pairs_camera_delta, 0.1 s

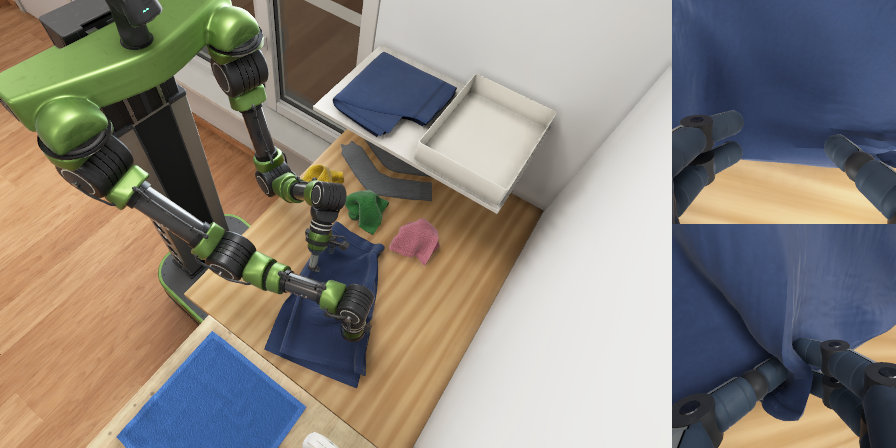R 69 270 1243, 18 4 98, 25 -97 -1, 2, tips 0 -5 144, 12 13 146, -12 14 147. L -40 104 1284, 4 56 83, -43 76 -49, 55, tips 0 36 145, 12 -35 146, -12 -36 146. Base. Camera 1241, 5 -52 -85

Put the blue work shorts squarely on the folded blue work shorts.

R: position x=+0 y=-1 z=-2 rotation rx=+9.0 ry=+3.5 rz=-1.6 grip=-2 thumb thumb_x=+0 thumb_y=+26 thumb_z=-17 index index_x=+0 index_y=-23 index_z=-11 middle middle_x=+0 middle_y=-25 middle_z=-12 | L: position x=-24 y=+35 z=-14 rotation rx=+1.2 ry=-1.6 rz=+1.6 grip=+1 thumb thumb_x=+0 thumb_y=+0 thumb_z=+0 index index_x=+0 index_y=+0 index_z=+0 middle middle_x=+0 middle_y=+0 middle_z=+0 | base forward=+0 left=+0 turn_left=+0.0
